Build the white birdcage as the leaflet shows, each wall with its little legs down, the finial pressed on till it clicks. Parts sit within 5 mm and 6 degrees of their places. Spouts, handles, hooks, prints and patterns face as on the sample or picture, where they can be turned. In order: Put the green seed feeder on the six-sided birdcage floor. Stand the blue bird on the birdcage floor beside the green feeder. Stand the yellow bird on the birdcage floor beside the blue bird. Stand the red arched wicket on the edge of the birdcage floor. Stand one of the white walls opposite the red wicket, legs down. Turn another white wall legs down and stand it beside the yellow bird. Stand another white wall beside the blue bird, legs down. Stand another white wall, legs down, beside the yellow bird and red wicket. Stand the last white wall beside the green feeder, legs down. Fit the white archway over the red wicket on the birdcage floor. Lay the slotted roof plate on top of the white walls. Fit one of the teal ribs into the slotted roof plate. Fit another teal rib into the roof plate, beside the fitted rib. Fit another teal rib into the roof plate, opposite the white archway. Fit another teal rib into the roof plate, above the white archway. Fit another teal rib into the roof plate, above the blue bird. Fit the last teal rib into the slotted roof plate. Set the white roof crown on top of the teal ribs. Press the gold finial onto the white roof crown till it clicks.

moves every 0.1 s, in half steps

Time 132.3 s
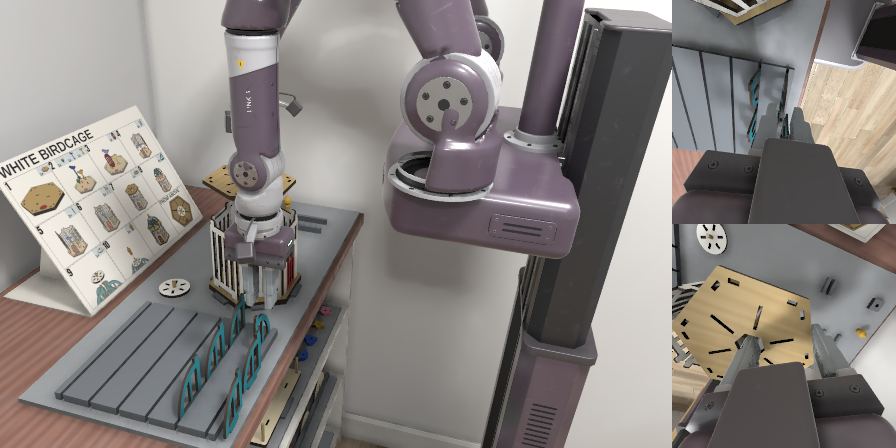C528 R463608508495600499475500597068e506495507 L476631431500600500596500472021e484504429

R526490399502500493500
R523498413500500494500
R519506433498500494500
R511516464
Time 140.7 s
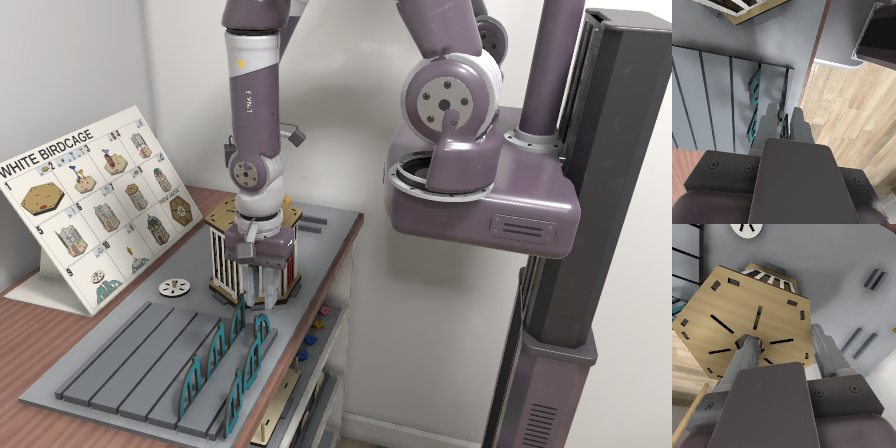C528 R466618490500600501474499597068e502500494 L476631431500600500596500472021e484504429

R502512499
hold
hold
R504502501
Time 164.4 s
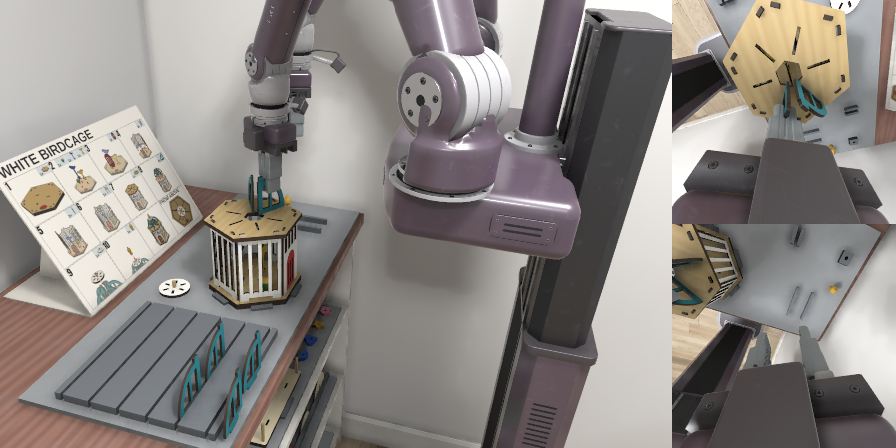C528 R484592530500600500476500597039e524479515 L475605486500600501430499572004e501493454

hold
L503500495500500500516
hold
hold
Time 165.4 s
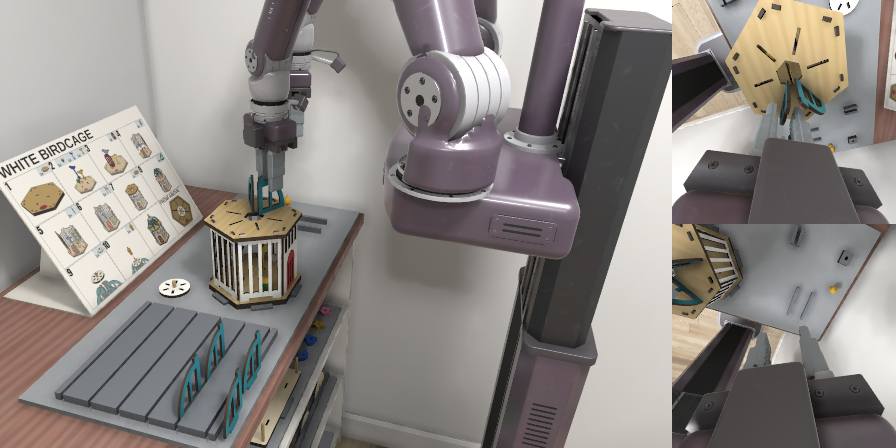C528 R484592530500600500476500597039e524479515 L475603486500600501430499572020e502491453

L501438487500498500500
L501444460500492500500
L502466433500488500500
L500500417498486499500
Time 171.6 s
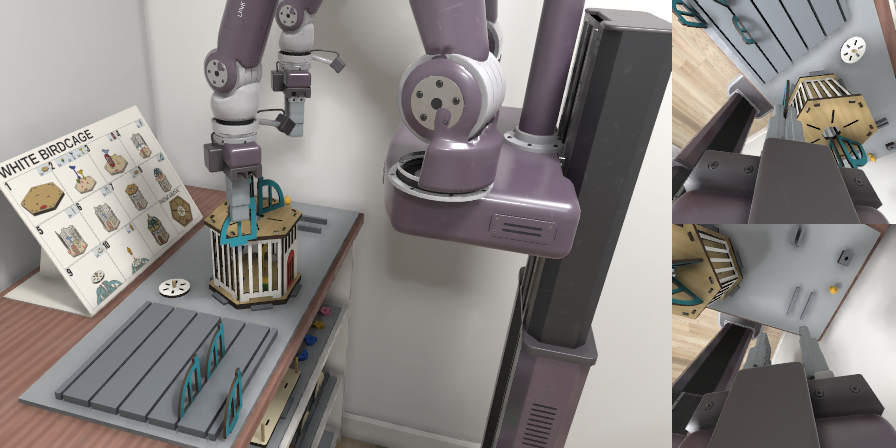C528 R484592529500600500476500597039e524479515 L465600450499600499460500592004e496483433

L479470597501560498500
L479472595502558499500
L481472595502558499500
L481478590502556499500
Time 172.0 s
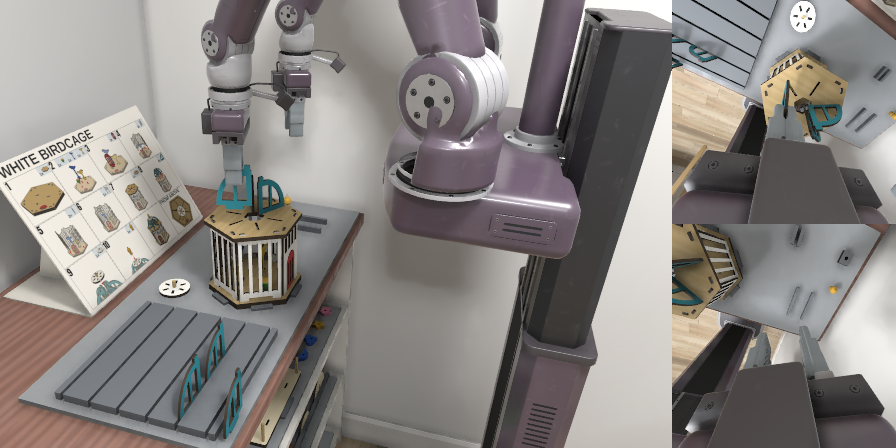C528 R484592530500600500476500597039e524479515 L461594471500600499504501600004e497485443

L486502568502544499500
L491526544502528499500
L498530521502514499500
L502524506
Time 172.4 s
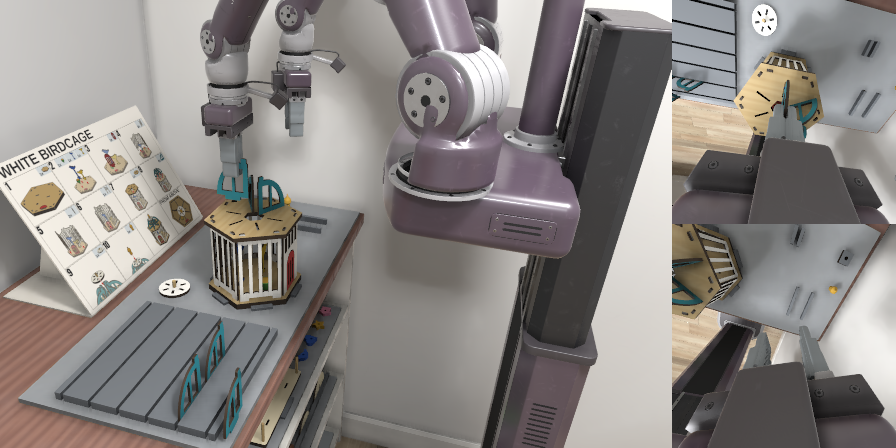C528 R484592530500600500476500597039e524479515 L458597482501600499527500596004e494491450

L501518498
L501514498
L501508498
hold
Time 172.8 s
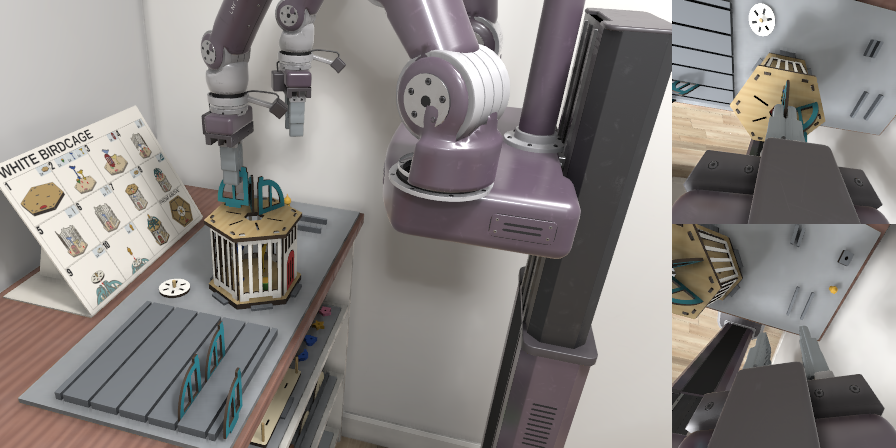C528 R484592530500600500476500597039e524479515 L458601482501600500527500596004e493493451

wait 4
L503498497
hold
hold
L501498498
hold
hold
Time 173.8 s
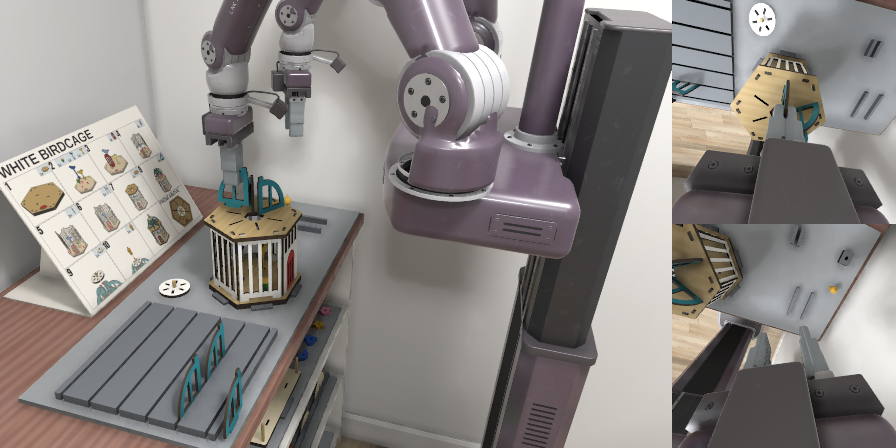C528 R484592530500600500476500597039e524479515 L458601482501600500527500596004e493493450

L501504498501500502500
L501508496
L501510496
L501510498
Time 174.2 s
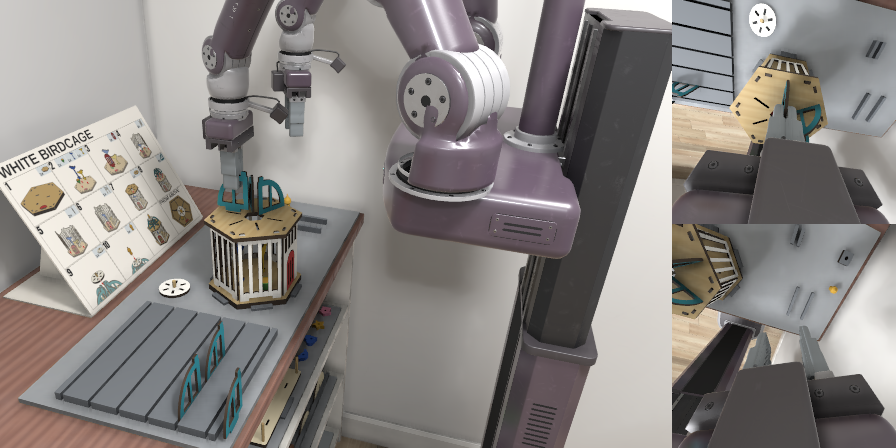C528 R484592530500600500476500597039e524479515 L458603482500600500527500596004e493494451

L501508498501500502500
L501506498
L503504497
L503506497
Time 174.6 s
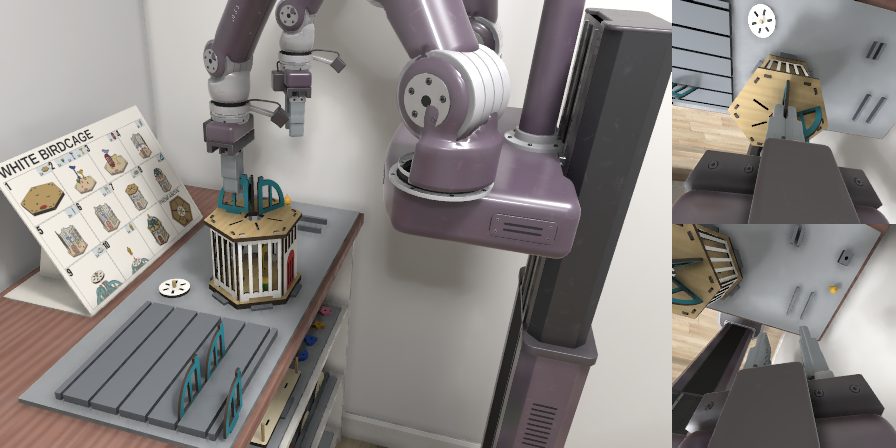C528 R484592530500600500476500597039e524479515 L458604482499600500527500596004e492495451

L501506498
hold
hold
hold
L501504498
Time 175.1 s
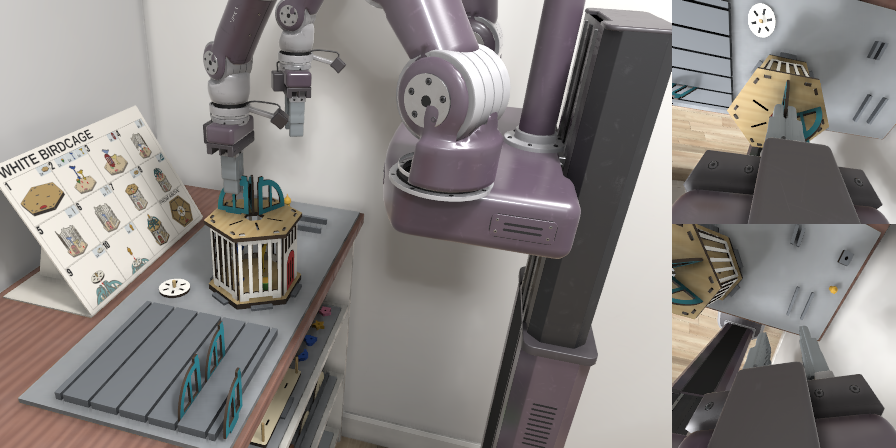C528 R484592530500600500476500597039e524479515 L458605482499600500527500596004e492495451

L501510498
L501512498
L501512498
hold
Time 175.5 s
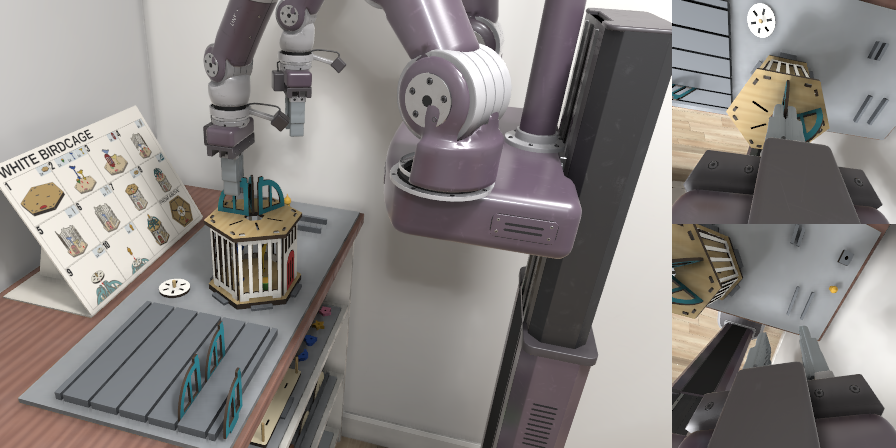C528 R484592529500600500476500597039e524479515 L458605482499600500527500596004e492496452

hold
L501506496
L501502496
L501500498
hold
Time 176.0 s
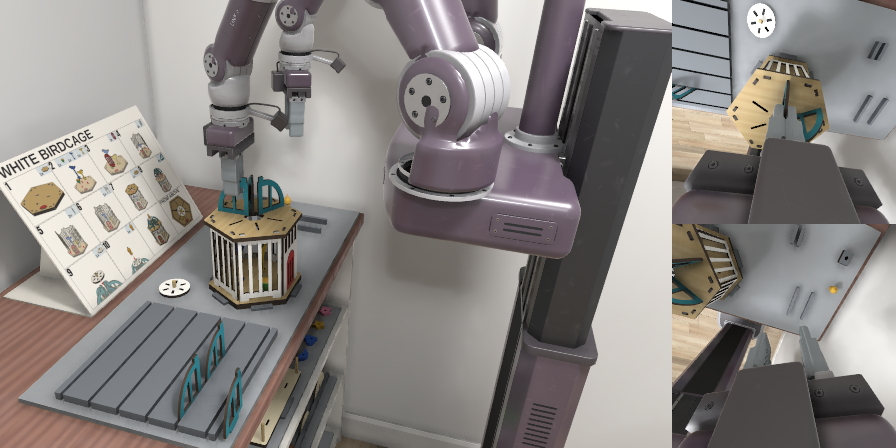C528 R484592530500600500476500597039e524480515 L458605482499600500527500596004e492496451

hold
L501500498500500500516
hold
hold
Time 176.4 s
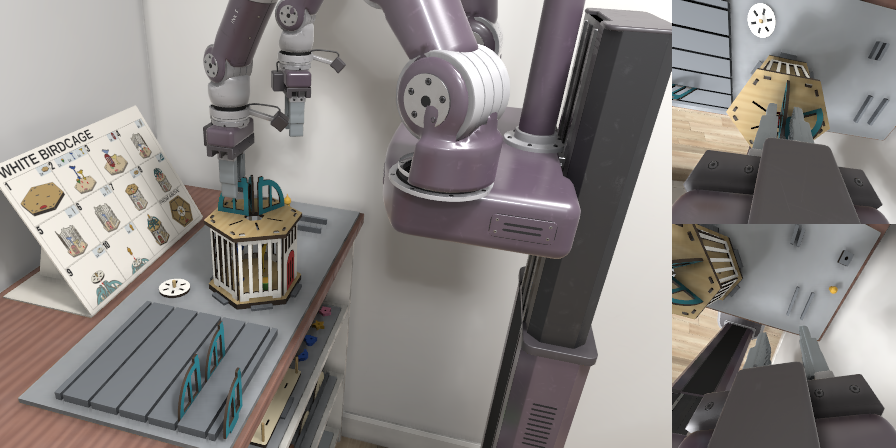C528 R484592530500600500476500597039e524479515 L458606482499600500527500596020e492496452

hold
hold
hold
L501488498
L501474498
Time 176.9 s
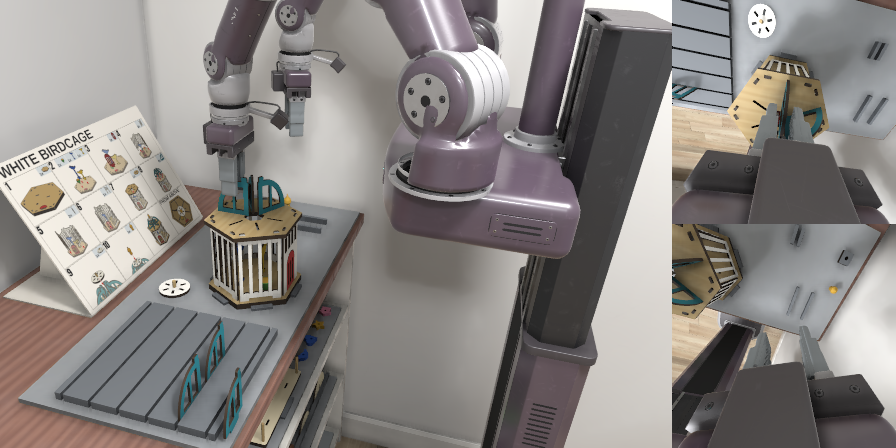C528 R484592530500600500476500597039e524479515 L458604482499600500527500596020e492495451

L501452498
L503434495500504500500
L502430479500514500500
L503442458499526498500
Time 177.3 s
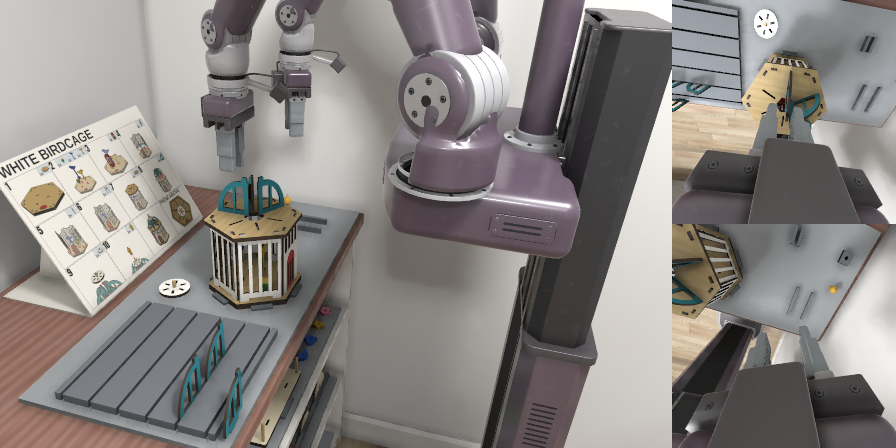C528 R484592530500600500476500597039e524479515 L458591479499600501534500594020e496487447

L503480435499542498500
L502520416500554500500
L502542410500558500500
L505550412500558500500
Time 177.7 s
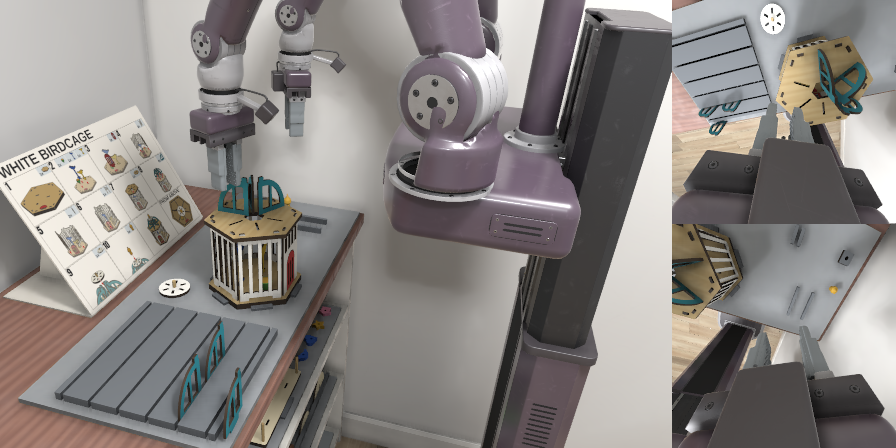C528 R484592529500600500476500597039e524479515 L459596461500600501568500573020e495484438

L505552413500558500500
L505552413498558501500
L505554413498558501500
L503554414498558501500
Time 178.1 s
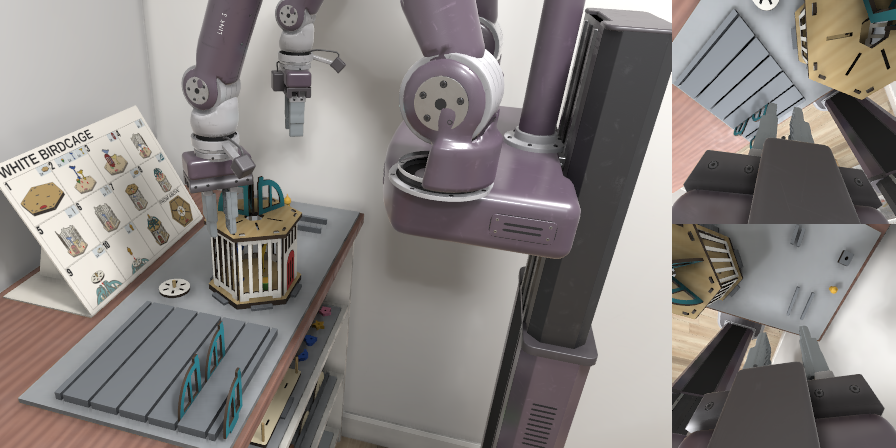C528 R484592529500600500476500597039e524479515 L459608443500600501593499537020e489488431

L503554414498558501500
L505554413500558500500
L505552413501558502500
L504552416499556502500
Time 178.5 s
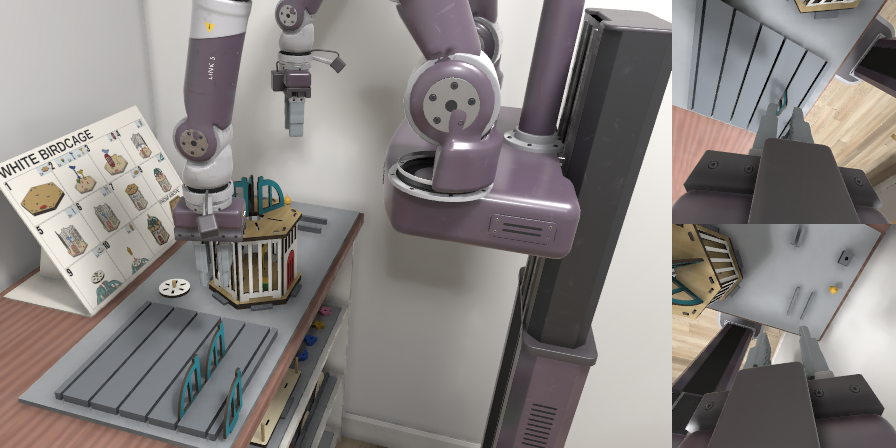C528 R484592529500600500476500597039e524479515 L460619424500600501600500494020e482495421

L504554431498546501500
L503552449498534501500
L503540472499518502500
L502526491
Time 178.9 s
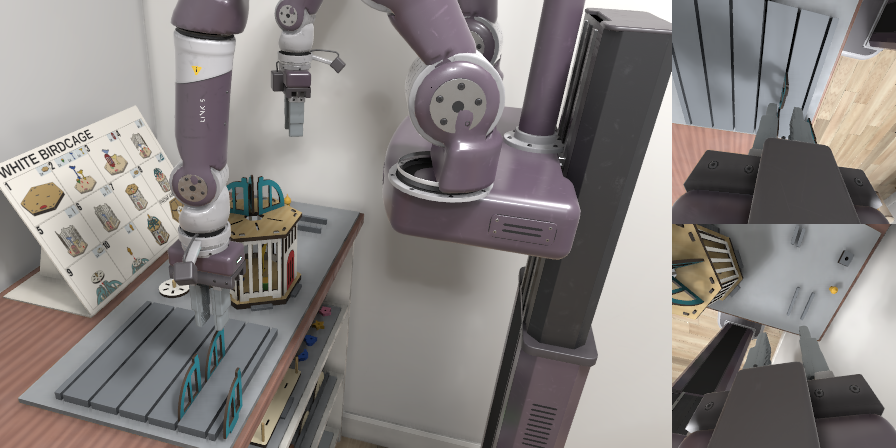C528 R484592529500600500476500597039e524479515 L460630415500600500596500473020e476504414

L502514499
hold
hold
hold
